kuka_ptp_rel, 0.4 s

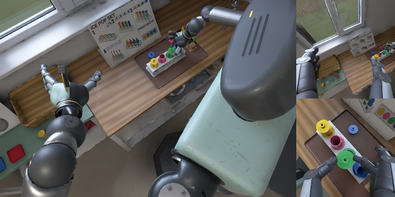R joints -15 57 1 97 -54 -15 136, 455 -434 910, 40 25 -88, 53 -85 0, 37, tips 0 -29 144, 23 78 145, 0 25 146, -23 78 145. L joints 78 66 -42 144 -67 -12 -160, 499 121 1407, 70 -56 -45, -70 -65 -28, 126, tips 0 76 145, 23 -74 147, 0 -74 147, -23 -74 147. Torso joints 917. Base. Camera 131 212 1902, 25 -28 -93, -83 -56 -6

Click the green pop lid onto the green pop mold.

R: PTP_REL {A1 3.77, A2 -1.97, A3 -3.30, A4 -4.59, A5 0.94, A6 -0.08, A7 -3.27}
R: GRIP(22.1)
L: PTP_REL {A1 0.05, A2 0.05, A3 0.05, A4 0.13, A5 -0.03, A6 0.03, A7 0.13}
